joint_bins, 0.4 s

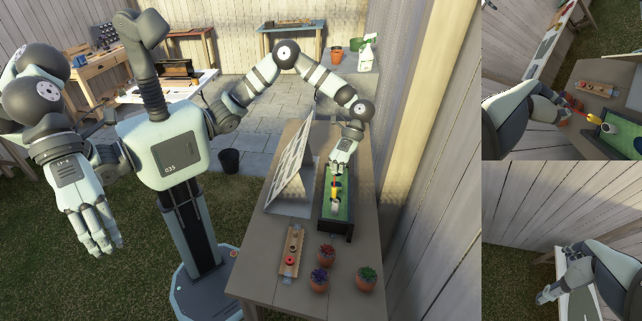R joints 162 26 53 79 76 -34 -43, 498 -210 1396, 0 0 -100, 100 0 0, 81, tips 13 -10 103, 18 89 104, 3 90 105, -11 90 102. L joints 156 40 -22 90 -24 -63 -92, 438 396 1126, -1 -1 -100, -24 97 0, 0, tips 13 -31 104, 14 -44 106, 6 -37 56, -9 -35 50. Torso joints 824. Base. Camera 857 -151 1693, -71 37 -60, 53 84 -12

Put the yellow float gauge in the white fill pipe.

128 128 128 128 128 128 128 255 128 128 128 128 128 128 128 128 128 128 128 128 122 136 123 118 127 128 126 0 129 129 128 128 128 128 128 128 129 128 128 128 128 128 128 128
